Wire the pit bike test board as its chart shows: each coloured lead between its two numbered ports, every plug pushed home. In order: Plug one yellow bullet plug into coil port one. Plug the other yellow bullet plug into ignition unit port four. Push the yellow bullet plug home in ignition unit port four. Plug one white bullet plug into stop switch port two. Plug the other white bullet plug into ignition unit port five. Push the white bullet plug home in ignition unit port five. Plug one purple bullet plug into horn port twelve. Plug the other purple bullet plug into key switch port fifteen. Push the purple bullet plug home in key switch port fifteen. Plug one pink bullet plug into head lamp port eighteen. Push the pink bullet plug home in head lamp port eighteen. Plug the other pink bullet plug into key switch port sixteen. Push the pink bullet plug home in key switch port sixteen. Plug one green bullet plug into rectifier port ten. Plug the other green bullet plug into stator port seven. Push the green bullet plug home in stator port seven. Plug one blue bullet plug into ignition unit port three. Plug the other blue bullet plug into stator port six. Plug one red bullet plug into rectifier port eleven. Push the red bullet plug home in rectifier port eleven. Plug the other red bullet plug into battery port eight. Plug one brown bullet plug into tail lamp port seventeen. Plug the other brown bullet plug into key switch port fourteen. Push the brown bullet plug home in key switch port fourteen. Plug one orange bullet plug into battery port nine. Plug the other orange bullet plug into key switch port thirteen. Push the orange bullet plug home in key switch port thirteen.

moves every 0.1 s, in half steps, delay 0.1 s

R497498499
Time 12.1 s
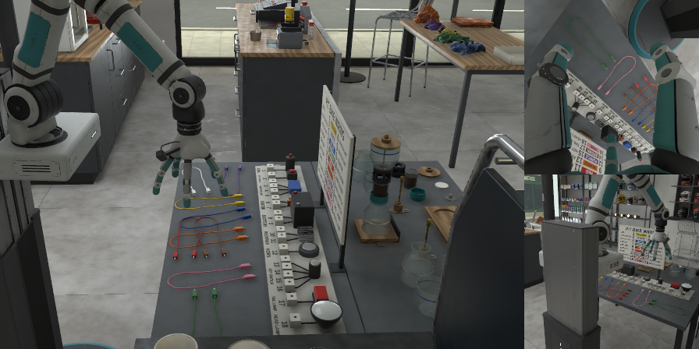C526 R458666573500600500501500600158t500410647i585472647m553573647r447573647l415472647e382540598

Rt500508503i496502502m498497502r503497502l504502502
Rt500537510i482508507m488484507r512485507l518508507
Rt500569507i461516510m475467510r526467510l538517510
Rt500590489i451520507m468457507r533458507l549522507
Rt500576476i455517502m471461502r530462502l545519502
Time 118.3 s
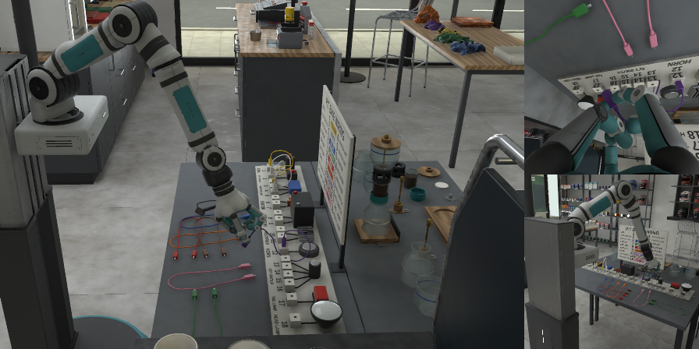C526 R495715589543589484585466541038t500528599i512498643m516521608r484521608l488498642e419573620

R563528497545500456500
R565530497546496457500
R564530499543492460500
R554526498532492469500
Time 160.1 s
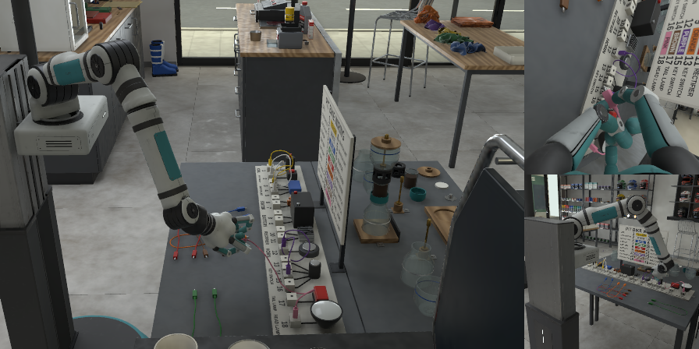C526 R492714585562562549578457455038t500528600i512498643m516521608r484521608l488497643e412591593

R550526481451508470500
R557528489447506475500
R564528499446502480500
R570526504445498486500
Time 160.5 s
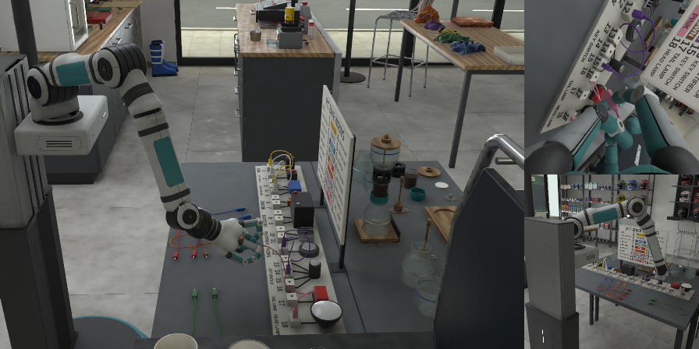C526 R504719579578558524562427472039t500528599i512498643m516521608r484521608l488497643e416594596

R566524509453498490500
R560520511462498494500
R544514509477498494500
R526508507489498495500
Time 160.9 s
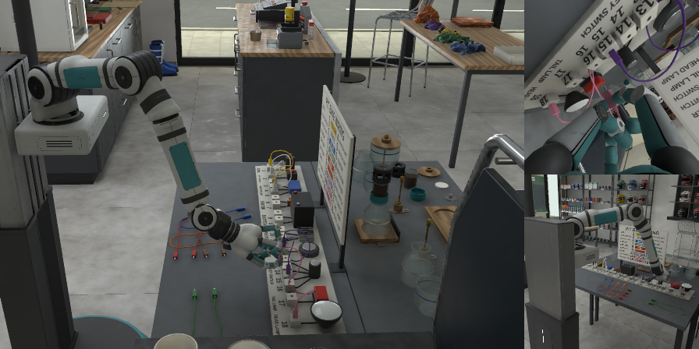C526 R518725579582556506556417500038t500528600i512498643m516521608r484521608l488497643e424601603

R511502502
hold
hold
R499498503
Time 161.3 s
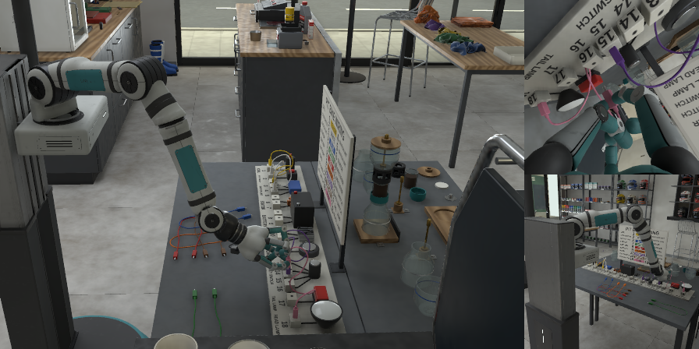C526 R522726580584555504555416504039t500528599i512498643m516521608r484521608l488497643e425604604

hold
hold
R499496503
hold
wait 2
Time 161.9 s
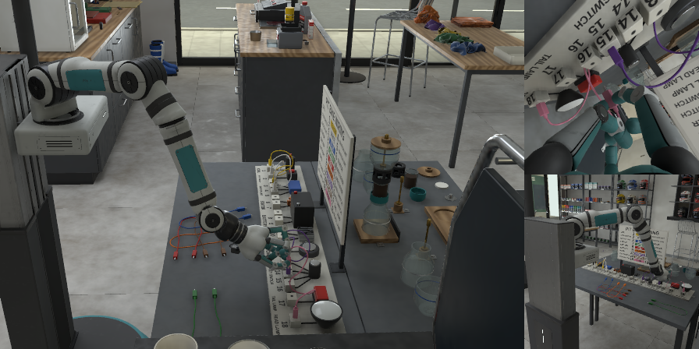C526 R522726580584555504555416504038t500528600i512498643m516521608r484521608l488497643e425604604

R503520501
R506542501497500499500
R503544501
R500532500
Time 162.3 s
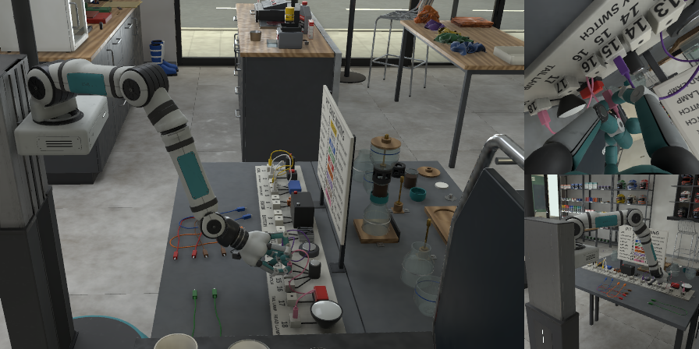C526 R523732580584555504555416505039t500528599i512498643m516521608r484521608l488497643e426608604

R497524502
R497520502
R498514501
R498512501
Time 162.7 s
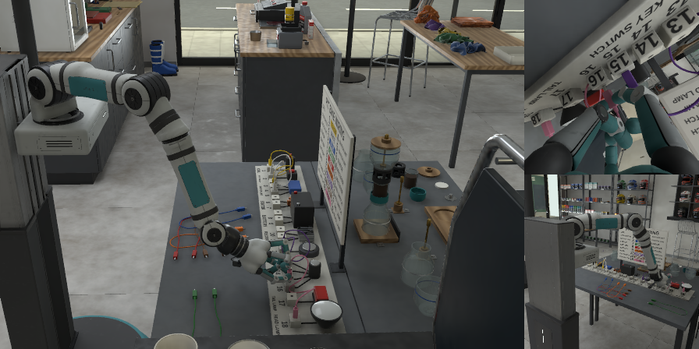C526 R523738580584555504554416505038t500528600i512498643m516521608r484521608l488498643e427614604

R498512501
R498512501
hold
hold
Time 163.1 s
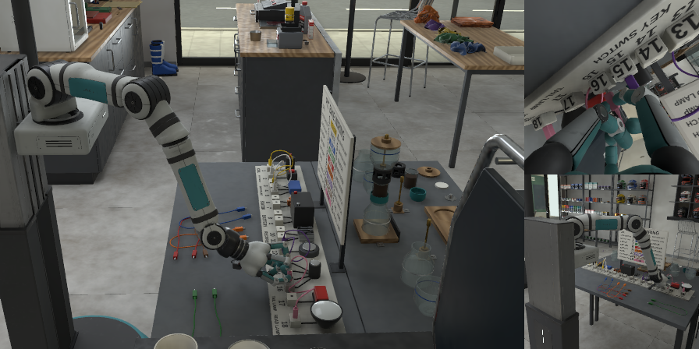C526 R523740580584554504554416505039t500528599i512501642m516521608r484521608l489500641e427617604

hold
hold
R496504501
R494504502500498500500
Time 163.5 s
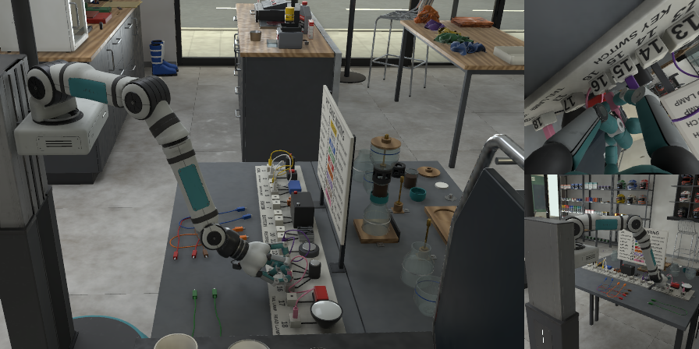C526 R523740580584554503554416505038t500528600i512501642m516521608r484521608l489500641e427617604

R496506501500488500500
R496510498501476502500
R497510495501468502500
R498512494500466500500
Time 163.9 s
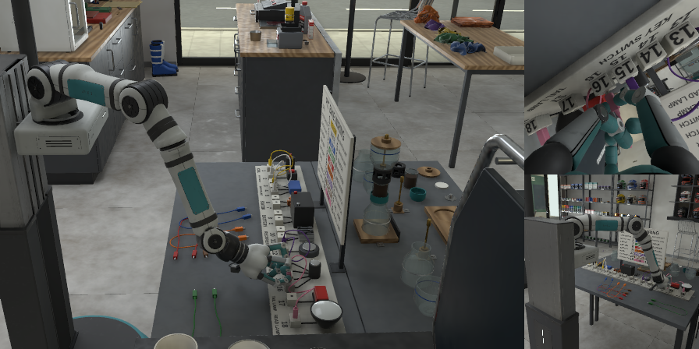C526 R523740580583554514553416512038t500528599i512502642m516521608r484521608l489501641e426619601

R499510496498466501500
R498510497499466503500
R499510496501466502500
R498510497501472502500
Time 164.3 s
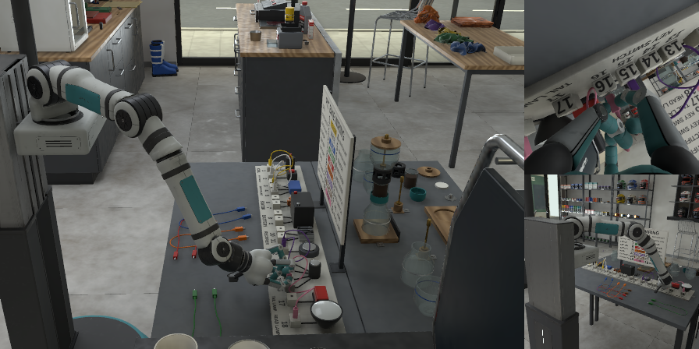C526 R523741579577554534548416525039t500528599i513504642m516521608r484521608l489502640e423627597

R497510502501490502500
R496510505500508500500
R496508508498524501500
R497508509498534501500
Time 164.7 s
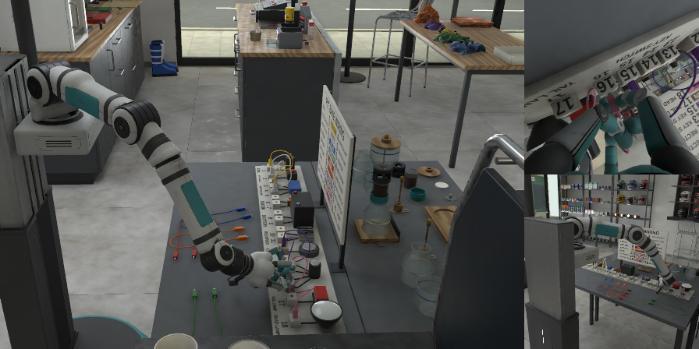C526 R523741579576554536547416526038t500528600i513505641m516521608r484521608l489502640e421631596

R498510511501536502500
R497512509501538502500
R497512509499538503500
R498514511499534503500
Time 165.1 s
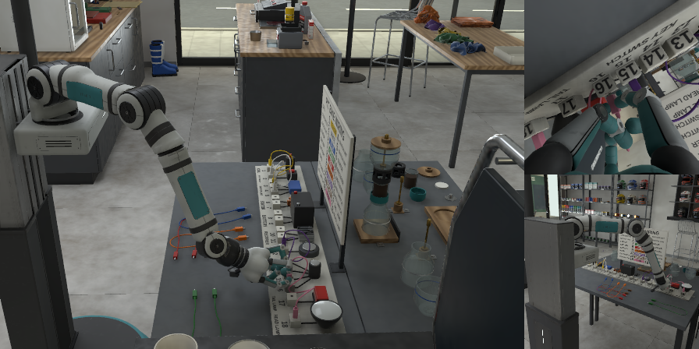C526 R523741580583554512553416510039t500528599i511505640m516521608r484521608l488503641e426621601

R497516507
R497516502498498501500
R499502498500484500500
R499496498501478502500
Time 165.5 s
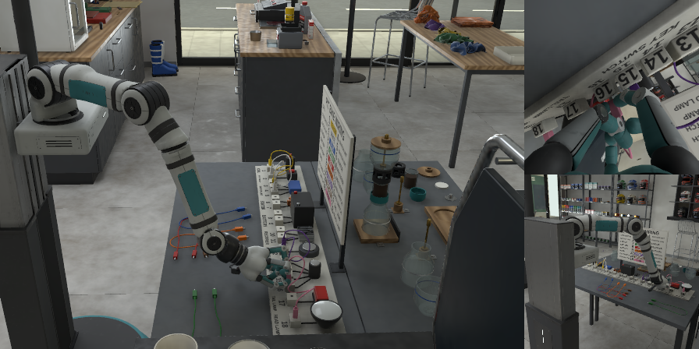C526 R523743580583554510554416510038t500528600i511503641m516521608r484521608l488501642e426621602

R498492497500476500500
R498492497500476500500
R498494497500484500500
R497496499
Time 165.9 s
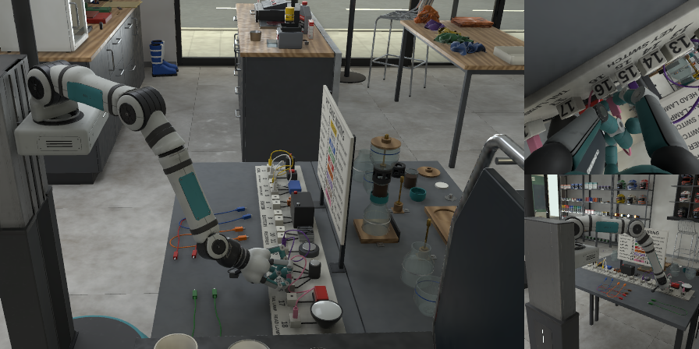C526 R523742580581555523552416518039t500528599i512500643m516521608r484521608l488498642e424623599

hold
hold
Ri506498500l494498500
hold
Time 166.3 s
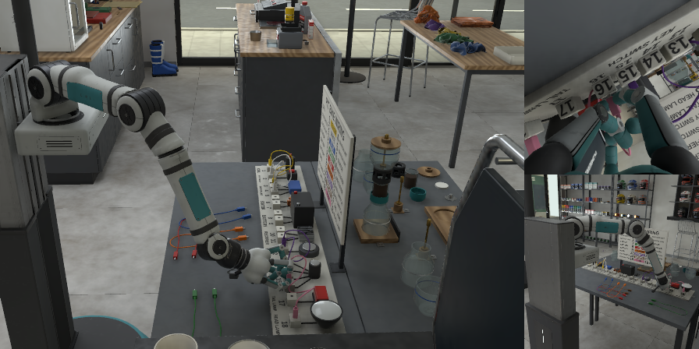C526 R523741580581555523552416518038t500528600i512500643m516521608r484521608l488497643e424623599

Ri505497500
Ri505497500l494498500
Ri503497502l497498502
Ri500498502l501499502
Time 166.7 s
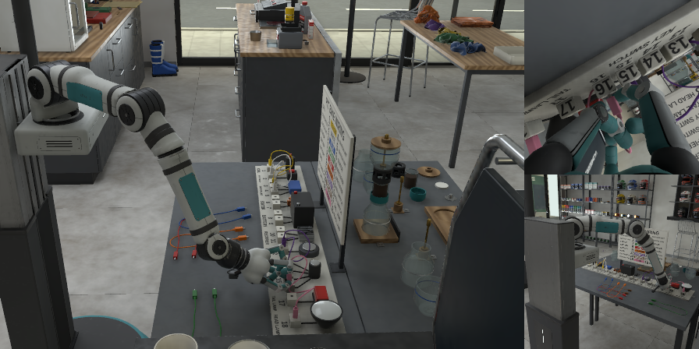C526 R522741580581555523552416518039t500528599i519496643m516521608r484521608l481495643e424623599

Ri497499501l504500501
Ri497500501l503501501
Ri499500502l501500502
hold
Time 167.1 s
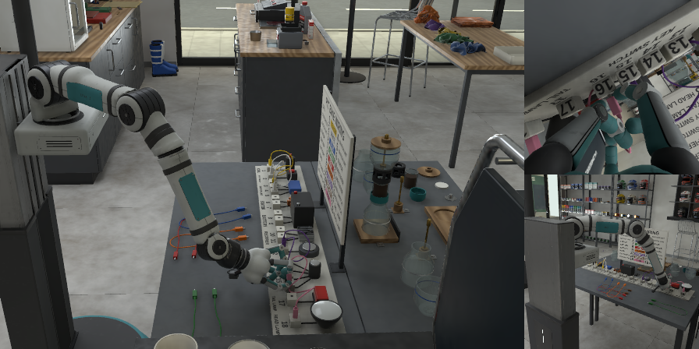C526 R523741580581555523552416518038t500528600i517495645m516521608r484521608l483495644e424623599

Ri500499501l499500502
Ri500499501
R498494501i500498501
R504472502i500498502
R508454504i500499501
R506464506i500501500
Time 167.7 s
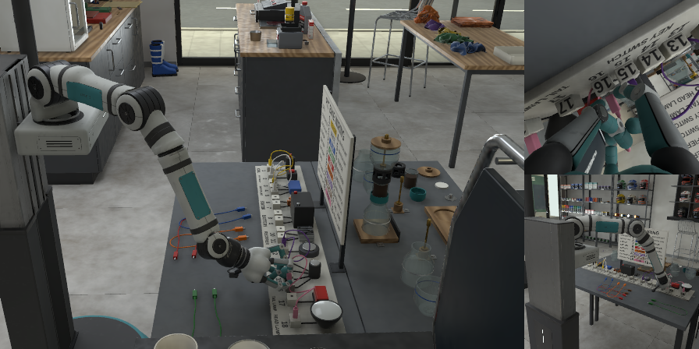C526 R523738580581554523552416518039t500528599i518493648m516521608r484521608l482495647e424619599

Ri500501499
hold
hold
Ri491503497l509503497
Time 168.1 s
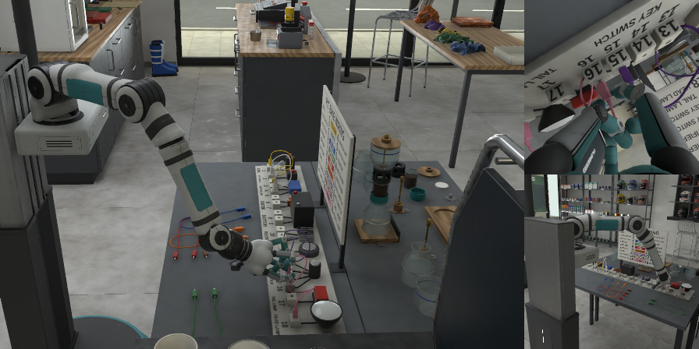C526 R524735580581555523552416518038t500528600i517494647m516521608r484521608l482495647e424618599

Ri488504493l512504493
Ri488504493l512504493
Ri488504492l512503492
Ri488502492l512501492
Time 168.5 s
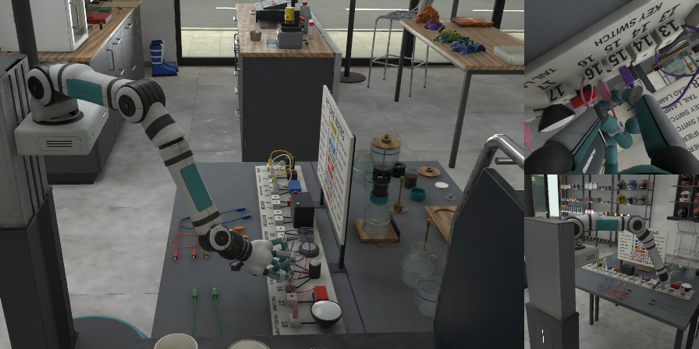C526 R524735580581555523552416518039t500528599i510498643m516521608r484521608l490499643e424618599

R498498501i488501492l513499492
Rl511498493
Rl510498494
hold
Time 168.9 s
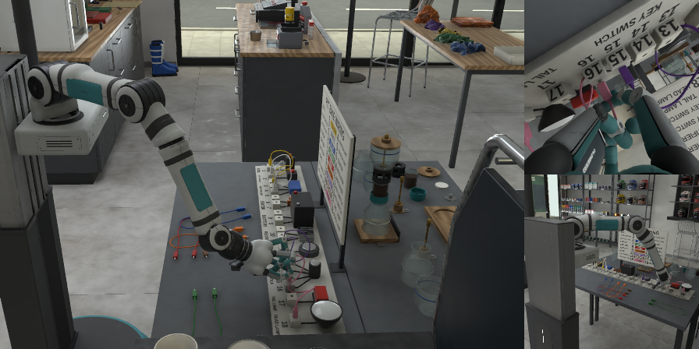C526 R524735580581555523552416518038t500528600i509499642m516521608r484521608l492499641e424618599

hold
R497504499
R497512499500498500500
R497516499501488502500
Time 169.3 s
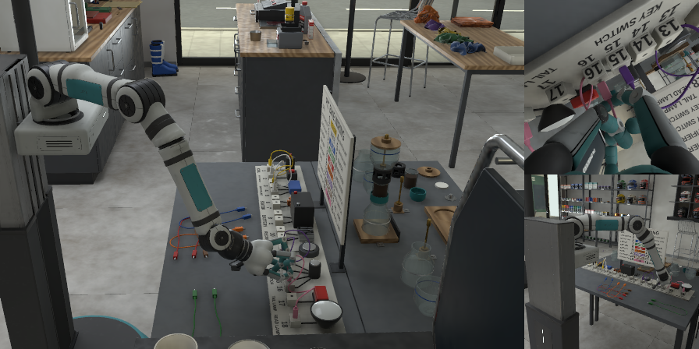C526 R524735580581554523551416518038t500528599i509500642m516521608r484521608l492499641e424618599

R496520498501478502500
R494522499501480502500
R494522502i489495495l508493497
R494520506498516501500i490493496
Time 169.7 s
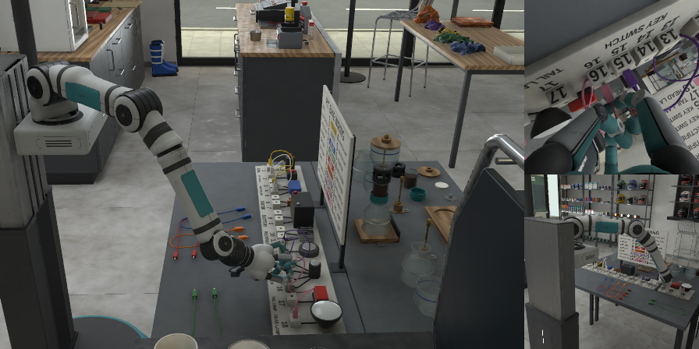C526 R524737579577554533549416524039t500528599i509506640m516521608r484521608l493505638e423625597

R495520511498538501500i488493495l509492497
R493522512499538503500
R494524509499526503500
R496522505501502502500
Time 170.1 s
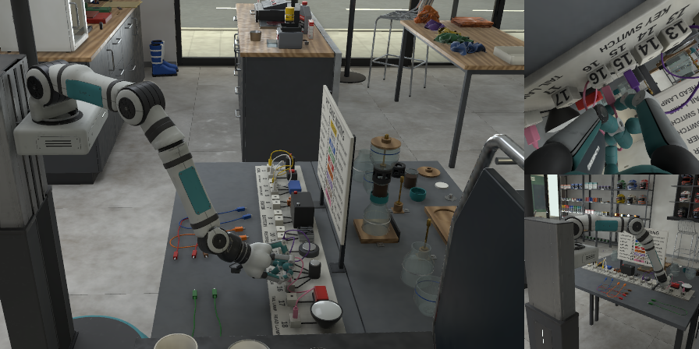C526 R524737580582554517552416514038t500528600i509507639m516521608r484521608l492507638e425619600

R497522502502480503500
R496522501501480504500
hold
hold
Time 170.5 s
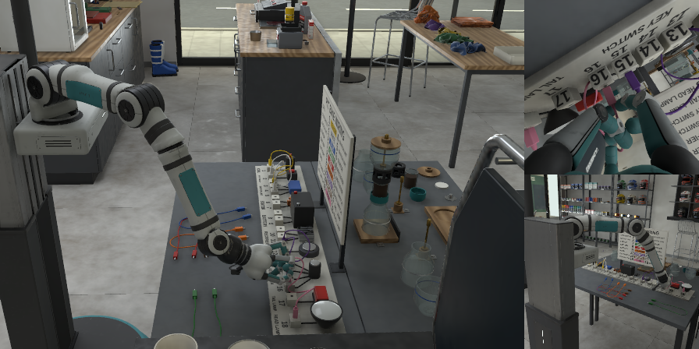C526 R524738579581554522551416517039t500528599i509509639m516521608r484521608l493508637e424621599

R495520503499486503500
R494520502499476503500
R491520501501480502500
R491520501
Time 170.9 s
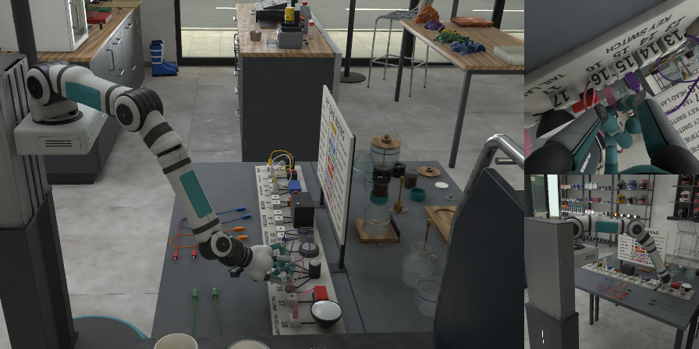C526 R524738579579554529549416523038t500528600i509509639m516521608r484521608l493508637e423624597

R492520506501516502500
R489518509499536503500
R491520511501538504500
R495520511501528504500
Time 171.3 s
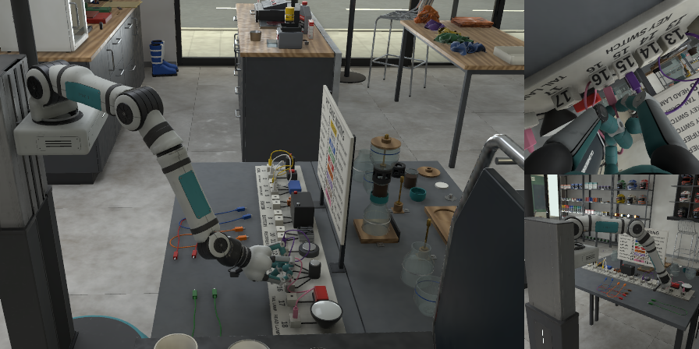C526 R523738579582554519551416516039t500528599i508510639m516521608r484521608l493508637e425620600

R497520507499502503500
R499520503499478503500
R498522501501480504500
R495522503501492504500
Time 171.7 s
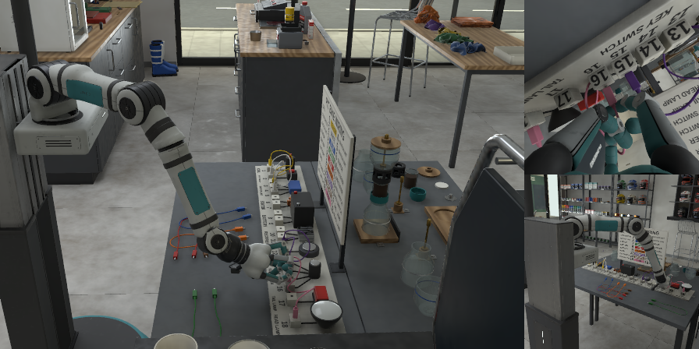C526 R524738579582554519551416516038t500528600i508510638m516521608r484521608l494508636e424621599

R494520506
hold
R494520506499498503500
R496520505501488502500
